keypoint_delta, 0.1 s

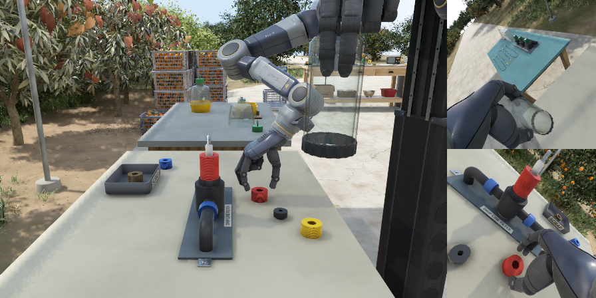R 88 326 827, 0 100 0, -100 0 -7, 49, tips 15 14 125, 24 79 126, 7 78 126, -10 40 66, -21 39 59. L 119 12 386, 0 100 0, 25 0 97, 50, tips 13 -13 124, 24 -78 126, 7 -78 126, -10 -43 56, -22 -41 51. Base. Camera 369, 0 27 96, 100 1 0

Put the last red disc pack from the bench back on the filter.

R501514501490501498509501500t500505500i500494500m500494500r500500500l500500500 L500500500496499486504499515t509450481i497527493m499526491r500501500l500500500 B500500500
